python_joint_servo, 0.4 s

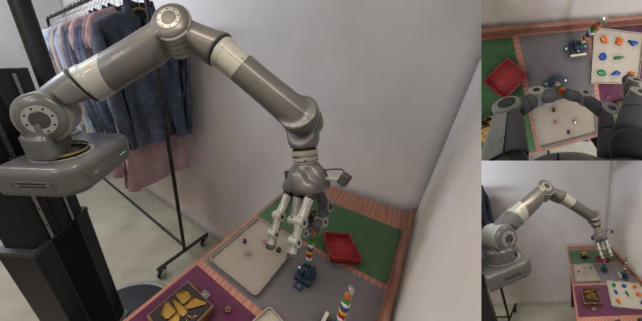R joints -25 56 -42 83 8 49 112, 736 -107 1041, 14 -33 -93, -75 -65 12, 8, tips 0 -17 158, 30 113 166, 0 14 161, -30 113 166. Torso joints 913. Base. Camera 588 -534 1431, -6 90 -42, 100 6 0
arm.servo_j([-0.434, 0.981, -0.726, 1.444, 0.139, 0.859, 1.946])
arm.gripper.move(0.008)
arm.move_thumb(0.000, -0.017, 0.158)
arm.move_index(0.030, 0.113, 0.166)
arm.move_middle(0.000, 0.014, 0.161)
arm.move_ring(-0.030, 0.113, 0.166)
torso.move(0.913)
base.move(0.000, 0.000, 0.000)

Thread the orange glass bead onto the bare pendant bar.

arm.servo_j([-0.429, 1.003, -0.715, 1.445, 0.155, 0.833, 1.954])
arm.gripper.move(0.004)
arm.move_thumb(0.000, -0.016, 0.157)
arm.move_index(0.030, 0.112, 0.166)
arm.move_middle(0.000, 0.012, 0.160)
